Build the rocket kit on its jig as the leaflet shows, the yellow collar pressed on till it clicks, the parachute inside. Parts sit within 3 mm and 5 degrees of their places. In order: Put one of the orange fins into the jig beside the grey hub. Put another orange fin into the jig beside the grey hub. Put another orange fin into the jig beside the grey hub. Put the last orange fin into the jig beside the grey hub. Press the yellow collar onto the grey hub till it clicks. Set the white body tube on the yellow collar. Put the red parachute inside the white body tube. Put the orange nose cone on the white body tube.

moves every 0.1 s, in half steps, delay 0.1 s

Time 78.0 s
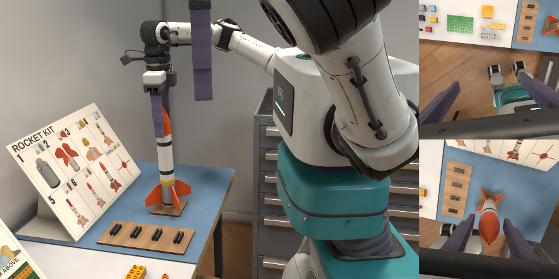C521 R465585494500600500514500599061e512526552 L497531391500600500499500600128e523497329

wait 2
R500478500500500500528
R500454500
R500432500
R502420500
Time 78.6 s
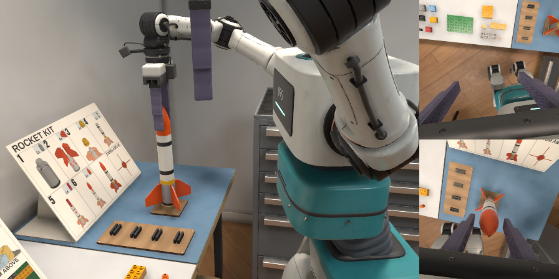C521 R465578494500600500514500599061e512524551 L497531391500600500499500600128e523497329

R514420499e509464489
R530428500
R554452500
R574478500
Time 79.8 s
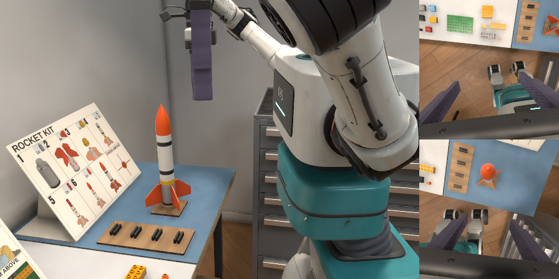C521 R493559494500600500514500599089e525518557 L497531391500600500499500600128e523497329

hold
hold
hold
hold
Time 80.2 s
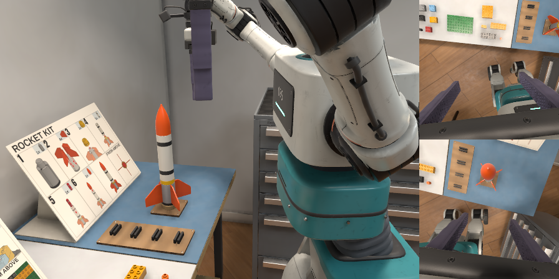C521 R492559494500600500514500599089e525518557 L497531391500600500499500600128e523497329

hold
hold
hold
hold
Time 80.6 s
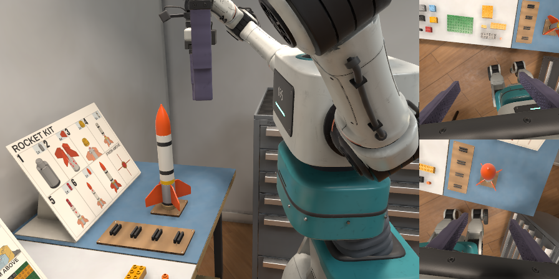C521 R492559494500600500514500599089e525518557 L497531391500600500499500600128e523497329

done
